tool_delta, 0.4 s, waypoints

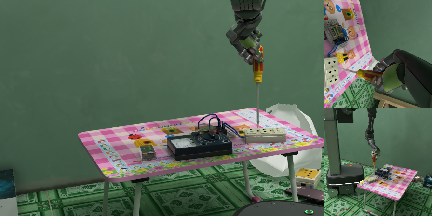R 230 245 1383, 54 82 19, -43 8 90, 16, tips 16 36 112, 25 66 113, 2 69 115, -12 46 59, -26 43 54. Camera 766, -1 26 97, 100 5 0

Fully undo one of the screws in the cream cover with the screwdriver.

R498505501549507571485t507533481i498484495m504478490r500500501l500500500
